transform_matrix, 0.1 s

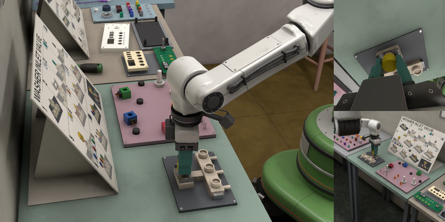R 903 114 47, 0 0 -100, -59 -81 0, 31. Base. Camera 1449 757 744, -51 -66 -55, -80 60 2
matrix: 0.805 -0.593 0.001 0.903 -0.593 -0.805 0.000 0.114 0.001 -0.001 -1.000 0.047; gripper: 0.031
base: 0.000 0.000 0.000

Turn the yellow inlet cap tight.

matrix: 0.425 -0.905 0.001 0.903 -0.905 -0.425 0.000 0.114 0.001 -0.001 -1.000 0.049; gripper: 0.000
